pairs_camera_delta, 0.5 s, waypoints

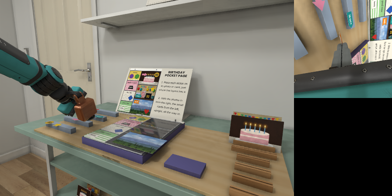R -256 66 760, 38 56 74, 36 -82 44, 0. Camera 288, 0 -98 -19

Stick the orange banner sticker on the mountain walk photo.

position x=+118 y=+13 z=-88 rotation rx=-6.3 ry=-0.9 rz=+3.9 grip=-1
